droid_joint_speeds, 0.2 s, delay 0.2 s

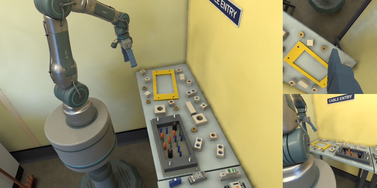R joints -24 5 123 0 53 24, 393 159 267, 0 0 -100, 0 100 0, 90. Torso joints 234. Base. Camera 40 -889 973, 27 69 -67, 89 -45 -11

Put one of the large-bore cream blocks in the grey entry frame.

[0.11, 0.04, 0.06, 0.00, -0.10, -0.07, 0.00, 0.000, 0.000, 0.000, 0.00]
